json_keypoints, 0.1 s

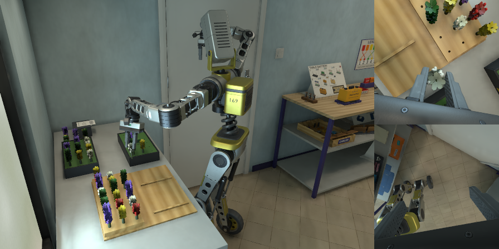R 297 -358 475, 0 0 -100, 0 -100 0, 110. L 319 461 181, -2 26 -96, 100 10 1, 28. Base. Camera -467 1410 839, 41 -81 -41, -89 -45 0
{"right": {"points": [296.9, -358.2, 594.8, 296.9, -293.3, 474.8, 297.1, -423.3, 474.9]}, "left": {"points": [321.4, 429.5, 297.1, 342.9, 463.3, 181.5, 295.1, 458.7, 181.2]}, "base": [0.0, 0.0, 0.000]}

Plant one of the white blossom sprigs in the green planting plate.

{"right": {"points": [297.0, -358.3, 594.8, 297.0, -293.3, 474.8, 297.1, -423.3, 474.9]}, "left": {"points": [325.9, 375.1, 301.2, 341.6, 407.9, 185.3, 304.0, 404.2, 185.3]}, "base": [-0.1, 0.0, 0.000]}
